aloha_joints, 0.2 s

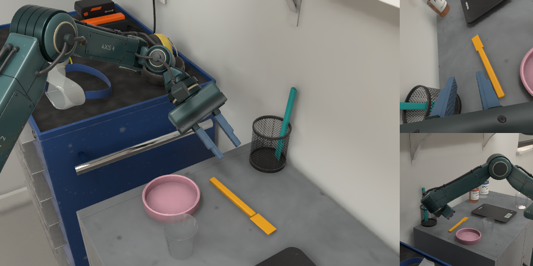R joints -35 52 75 77 38 -103, 529 92 95, 25 -76 -60, -91 2 -40, 32. Camera 145 -428 610, 42 68 -60, 85 -52 0
[-0.607, 0.909, 1.306, 1.345, 0.670, -1.789, 0.29]

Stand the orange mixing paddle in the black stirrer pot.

[-0.591, 0.953, 1.243, 1.385, 0.782, -2.110, 0.29]
